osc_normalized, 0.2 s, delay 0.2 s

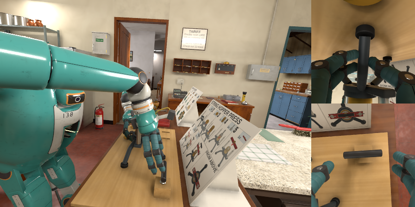R 554 -211 144, 36 3 -93, 0 -100 -3, 96, tips 0 -57 146, 12 56 147, -12 56 147. L 423 52 62, 38 -65 -66, 86 51 -1, 12, tips 0 15 144, 12 -14 146, -12 -14 145. Base. Camera 563 -615 395, -8 97 -22, 99 9 7

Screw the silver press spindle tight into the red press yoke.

[0.046, 0.004, -0.093, 0.002, 0.184, 0.008, -0.52, 0.000, 0.000, 0.000, 0.000, 0.000, 0.000, 0.000, 0.000, 0.000, 0.000, 0.000, 0.000, 0.000, 0.000, 0.000, 1.00, 0.000, 0.000, 0.000, 0.000, 0.000, 0.000, 0.000, 0.000, 0.000, 0.000, 0.000, 0.000]
